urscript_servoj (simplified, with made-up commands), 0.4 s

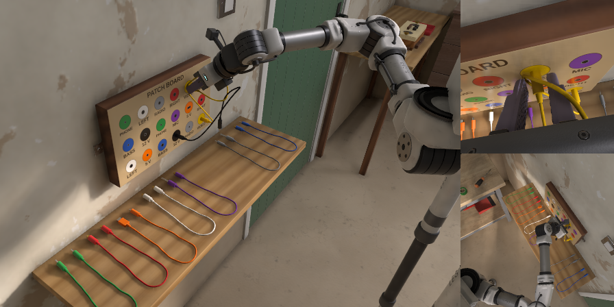R joints 69 106 -82 116 -115 69 -111, 818 -103 1124, 71 -17 -69, -23 -97 0, 24. Torso joints 688. Base. Camera 417 737 1608, 26 -75 -61, -93 -36 5
servoj([1.2105, 1.8433, -1.4374, 2.0300, -2.0158, 1.2107, -1.9328])
rq_move(200)
set_torso([0.688])
set_base([0.000, 0.000, 0.0000])

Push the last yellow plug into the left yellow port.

servoj([1.2415, 1.8519, -1.4134, 2.0842, -2.0322, 1.2183, -1.8938])
set_base([0.000, 0.000, -0.0001])
